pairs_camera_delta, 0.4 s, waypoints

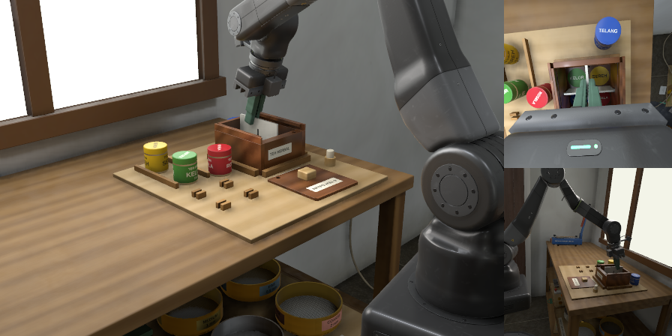R 0 -110 1321, -20 81 55, 72 -26 64, 3. Base. Camera 474, -1 -93 -36

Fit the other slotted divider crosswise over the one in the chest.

position x=+0 y=+4 z=+1 rotation rx=+0.1 ry=+0.0 rz=-0.1 grip=-3 | base forward=+0 left=+0 turn_left=+0.0
